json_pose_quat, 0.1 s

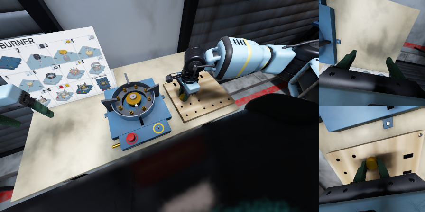R 446 -262 18, 0 0 -100, 100 -1 0, 31. L 479 303 137, 0 0 -100, 1 100 0, 87. Base. Head -22 58. Camera 184 -26 453, 49 -20 -85, -37 -93 0
{"right": {"position": [0.446, -0.262, 0.018], "rotation": [0.002, 0.709, 0.705, 0.000], "gripper": 0.031}, "left": {"position": [0.479, 0.303, 0.137], "rotation": [0.002, -0.004, -1.000, 0.001], "gripper": 0.087}, "base": [0.000, 0.000, 0.000], "head": [-0.384, 1.011]}

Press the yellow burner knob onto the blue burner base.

{"right": {"gripper": 0.000}, "left": {"position": [0.479, 0.303, 0.136]}, "head": [-0.382, 1.011]}
